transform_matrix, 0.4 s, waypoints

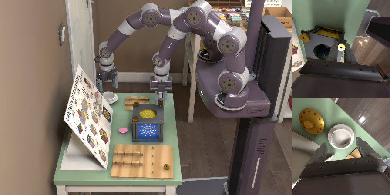R 565 -213 70, 0 0 -100, -74 -67 0, 92. L 327 14 140, 0 0 -100, -100 5 0, 23. Base. Camera 552 1551 1213, -9 -82 -56, -100 9 1
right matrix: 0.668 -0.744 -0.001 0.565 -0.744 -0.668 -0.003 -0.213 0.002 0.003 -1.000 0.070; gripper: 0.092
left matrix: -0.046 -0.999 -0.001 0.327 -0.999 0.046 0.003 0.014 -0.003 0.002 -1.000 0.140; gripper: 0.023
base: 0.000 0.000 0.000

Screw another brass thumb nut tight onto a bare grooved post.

right matrix: 0.668 -0.744 -0.001 0.565 -0.744 -0.668 -0.004 -0.213 0.002 0.003 -1.000 0.070
left matrix: -0.046 -0.999 -0.001 0.327 -0.999 0.046 0.002 0.014 -0.002 0.001 -1.000 0.133; gripper: 0.015
